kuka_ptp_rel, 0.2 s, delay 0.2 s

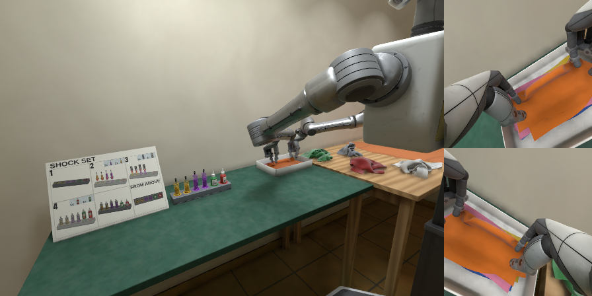R joints 48 42 -62 89 42 -62 61, 709 -198 67, -18 9 -98, 98 0 -18, 8, tips 16 33 134, 17 68 135, 7 47 80, -11 43 71. L joints 59 19 -72 77 37 -68 77, 706 -26 68, -17 -9 -98, -98 -1 18, 8, tips 16 -33 135, 16 -68 136, 7 -47 80, -11 -43 71. Torso joints 793. Base. Camera -243 777 482, 88 -41 -25, -44 -90 -6

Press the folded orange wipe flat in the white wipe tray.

R: PTP_REL {A1 -1.51, A2 0.41, A3 0.03, A4 1.78, A5 -1.98, A6 0.22, A7 1.36}
R: GRIP(8.4)
L: PTP_REL {A1 -0.99, A2 1.00, A3 -1.03, A4 2.45, A5 -1.63, A6 0.21, A7 1.64}
L: GRIP(8.2)
SET_torso({t1 1.3})
